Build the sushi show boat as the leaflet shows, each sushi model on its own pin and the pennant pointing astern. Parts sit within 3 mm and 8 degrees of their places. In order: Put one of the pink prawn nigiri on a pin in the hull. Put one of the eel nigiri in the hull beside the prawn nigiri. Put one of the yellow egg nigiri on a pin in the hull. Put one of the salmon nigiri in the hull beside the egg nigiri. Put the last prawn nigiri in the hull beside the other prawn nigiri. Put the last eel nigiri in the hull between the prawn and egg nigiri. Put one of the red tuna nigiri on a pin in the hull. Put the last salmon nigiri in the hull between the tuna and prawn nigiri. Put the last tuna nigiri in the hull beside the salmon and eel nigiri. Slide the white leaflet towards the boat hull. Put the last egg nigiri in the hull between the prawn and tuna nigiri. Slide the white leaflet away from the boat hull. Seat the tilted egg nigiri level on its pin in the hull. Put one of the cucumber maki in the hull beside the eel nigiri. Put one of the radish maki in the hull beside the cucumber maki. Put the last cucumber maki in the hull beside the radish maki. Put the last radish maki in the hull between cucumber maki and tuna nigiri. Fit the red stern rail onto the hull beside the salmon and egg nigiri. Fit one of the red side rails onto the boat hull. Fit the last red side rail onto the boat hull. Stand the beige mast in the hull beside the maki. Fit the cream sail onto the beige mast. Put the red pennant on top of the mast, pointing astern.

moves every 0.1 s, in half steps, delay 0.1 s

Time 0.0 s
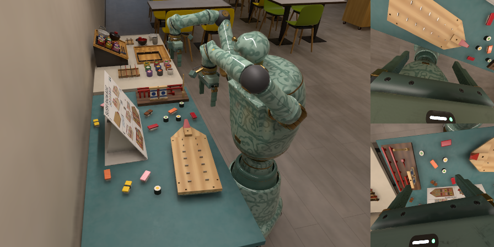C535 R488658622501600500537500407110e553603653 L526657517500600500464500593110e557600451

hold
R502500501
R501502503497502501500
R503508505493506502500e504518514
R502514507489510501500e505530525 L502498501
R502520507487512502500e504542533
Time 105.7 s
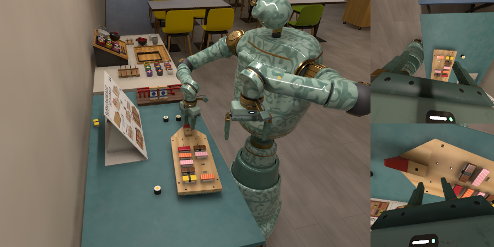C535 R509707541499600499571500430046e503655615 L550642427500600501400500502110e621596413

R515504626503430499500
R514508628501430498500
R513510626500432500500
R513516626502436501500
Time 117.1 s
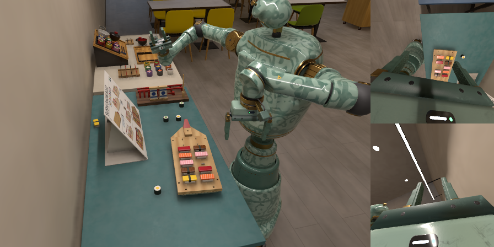C535 R466606585491423437406527480046e524618658 L550642427500600501400500502110e621596413

R450622530558500489500
R449620530554504481500
R449614530546506479500
R461592523535504482500
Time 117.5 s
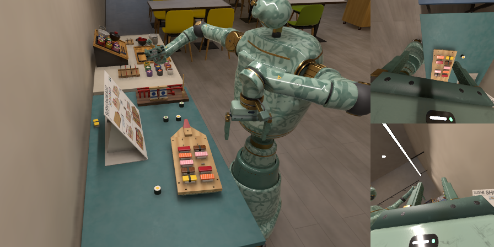C535 R455632591487456411409540494046e524622658 L550642427500600501400500502110e621596413

R477566514524502484500
R490534505
R497510501503502497500
hold
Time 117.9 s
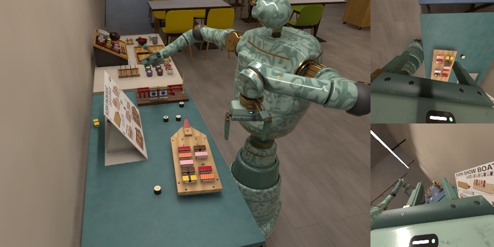C535 R451644593482470406412548501046e523625657 L550642427500600500400500502110e621596413

hold
hold
hold
B500499501
B499494503
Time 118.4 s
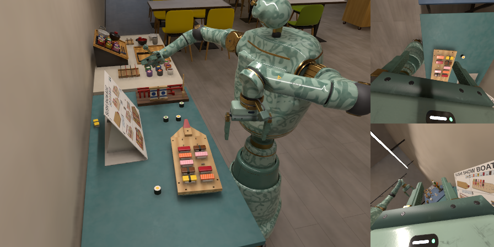C535 R451644593482470406413549501046e523624657 L550642427500600501400500502110e621596413

B498487506
B496481510
B495475513
B494469516
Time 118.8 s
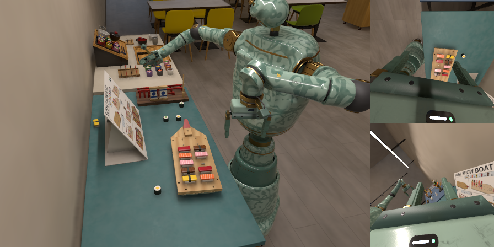C535 R447644596484470406413549499046e518624662 L551642433500600501400500499110e622596420

B494463519
B493459522
B492456523
B492454524
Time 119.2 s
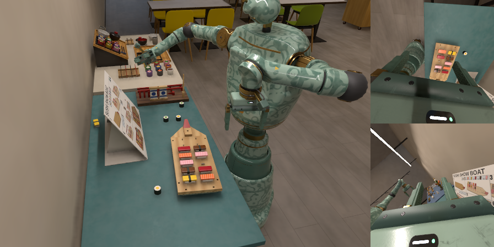C535 R439644602490470405413549494046e505624672 L552642446500600501400501493110e624596437

B492452525
B491451526
B491452525
B492452525
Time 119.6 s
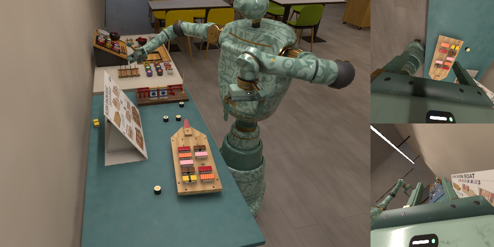C535 R429644608496470405413549488046e493624681 L553642459500600501401501487110e625596453

B492454524
B492458522
B493462520
B494466518
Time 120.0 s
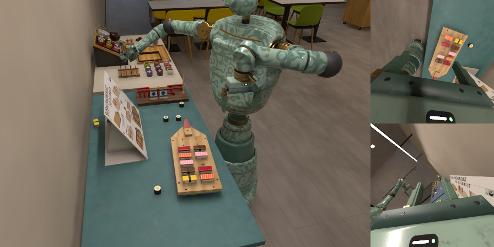C535 R419644614503470405414549482046e477624691 L552642474500600500402501480110e625596473

B495471515
B496477512
B497483509
B498490505
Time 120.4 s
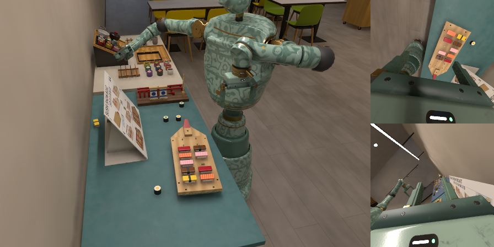C535 R412644617507470405415549478046e466624697 L551642482500600500403501476110e624596485

hold
hold
hold
hold
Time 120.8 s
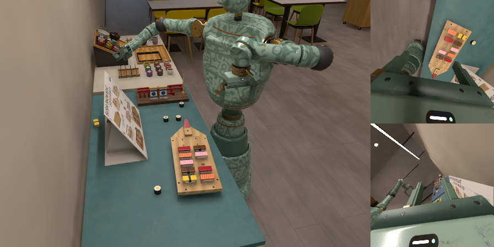C535 R412644617507470405415549478046e464624698 L552642483500600501403500475110e623596488

hold
L500500500
R500508500e498508499 L500510500e500506500
R501522498e497520497 L500522500e499518497
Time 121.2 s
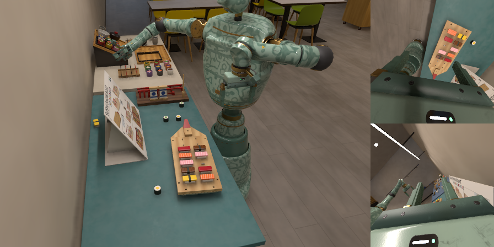C535 R412645617507470405415549478046e464625698 L551643483500600501403500475110e623596488

R501538498e497530497 L500536500e499530496
R498546499e495536496 L499546497e500538494
R500554500e494542494 L500554500e500546494
R501546498e493536496 L500548500e500544494
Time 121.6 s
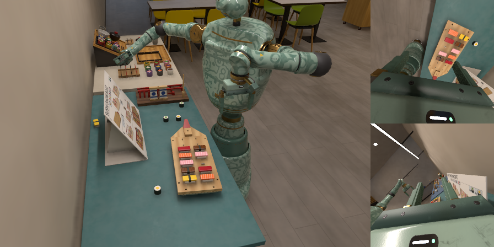C535 R411653617507470405415549478046e464630697 L551651483500600501403501475110e623601487

R501544498e493532496 L502544501e498546493
R501546498e492534493 L502546501501500498500e499548491
R500542500500500500500e494530494 L500542500e498544493
R500542500e494528494 L500542500e501544492
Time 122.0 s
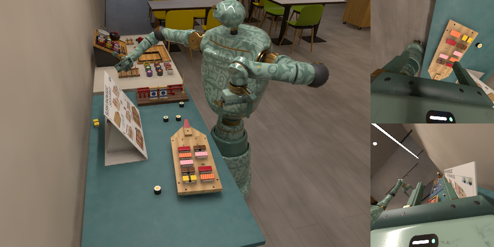C535 R411663616507470405415549478046e462638696 L551661483501600501403501475110e623611486

R502542501e492528493 L502542501e501544492
R503540499500498500500e490526493 L502540501e501544492
R500542500e490526491 L500544500e501546492
R500542500e490526491 L499544502e501548492
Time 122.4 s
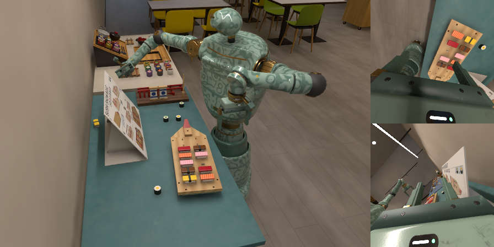C535 R411672617507470405416549478046e460644694 L551670483501600501403501475110e623621484

R502542501e490524491 L499542502e501548492
R504536501e489518488 L502536501e502546492
R502526501e489510488 L502524501499500502500e504540495
R502512501 L503512503
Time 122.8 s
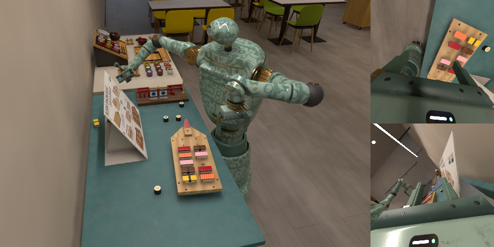C535 R411681617507470405416549478046e458649692 L551679483501600501403501475110e623631482

R502500501499500502500
R503496503
hold
hold
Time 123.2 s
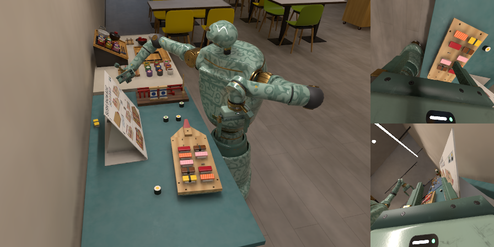C535 R412681617507470405415548478046e457649691 L552679484500600500403500475110e624633482

R500498500
R505476506499496504500
R500458515499494510500
R468456528501498515500
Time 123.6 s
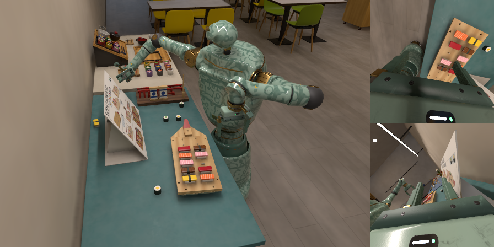C535 R412677618510470405414545476046e458646691 L552679483500600501403500475110e623633482

R439472539504504514500
R434524538502508501500
R447572527498508487500
R468582515497506484500
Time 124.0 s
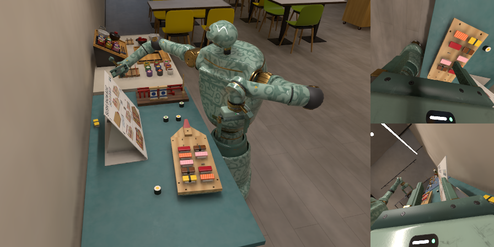C535 R400681625508472404413544480046e457659691 L552680483500600501403500475110e623633482

R486562506497502489500
R497534501498500493500
hold
hold
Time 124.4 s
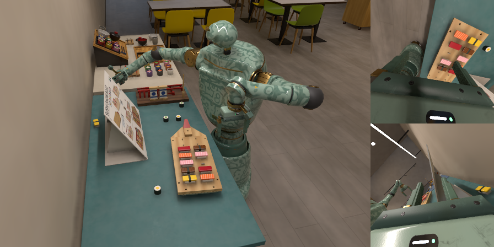C535 R398689626506470405415549479046e456668689 L552679483500600501403500475110e623633482

hold
R498492479500498500500
R498484453500496500476
R499478437
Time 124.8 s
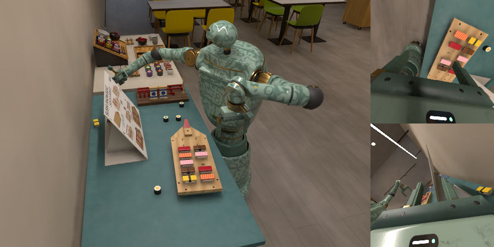C535 R397688621507470405416549478028e456669688 L552679483500600501403501475110e623633482

R502478434
R504484447
R504490468
R502496486
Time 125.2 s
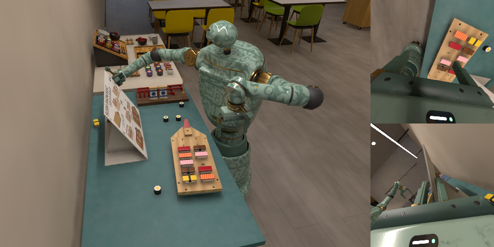C535 R398684610508470405416549478022e455670687 L552680483500600501403501475110e623633482

R501498496
hold
R502498501502500501478
hold
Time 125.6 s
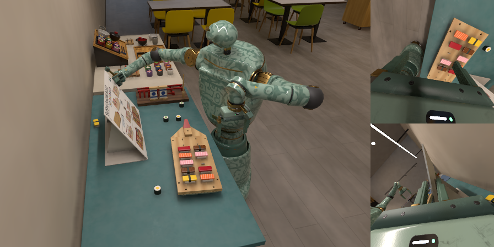C535 R398684609507470405416549478020e455669687 L551680483500600501403501475110e623633482

R500500500500500500500
hold
R500500500
L500498500
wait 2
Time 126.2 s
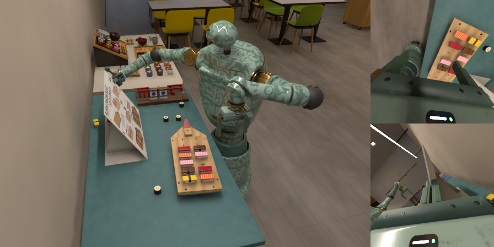C535 R398684609508470405416550478003e455669687 L551679483500600501403501475110e623633482

hold
R505500491498502506500
R510500480
R517500467500502506500
R524502457
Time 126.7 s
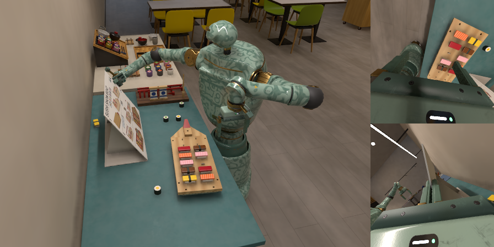C535 R400684606507470405416549478003e455669687 L551679484500600500403501475110e623633482

R530502445
R535504436
R539504430
R539504430
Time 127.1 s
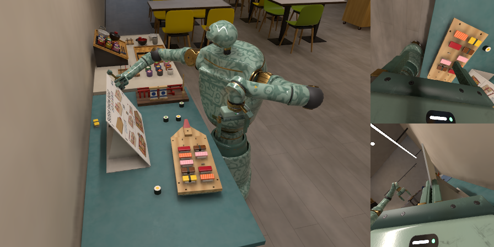C535 R406683593507469405416549478003e455670687 L551679483500600501403501475110e623633482

R539504430
R538506432
R534506437
R532504445
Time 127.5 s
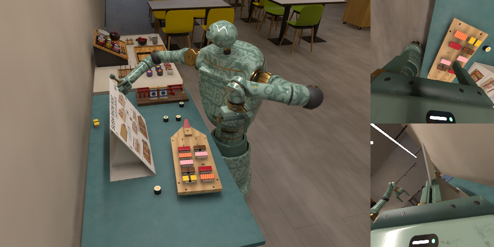C535 R413684580507469405416549478003e454675684 L551679484500600500403501475110e623633482

R527504456
R518504468
R510504482
hold
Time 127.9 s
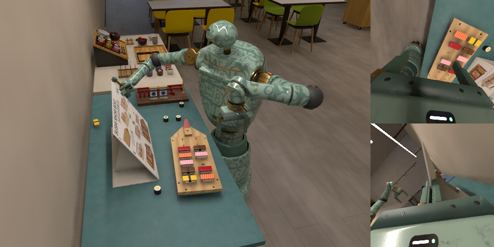C535 R417684573507470405416549478003e454677682 L551679484500600500403501475110e623633482

hold
hold
R500500500500500500500
hold
hold
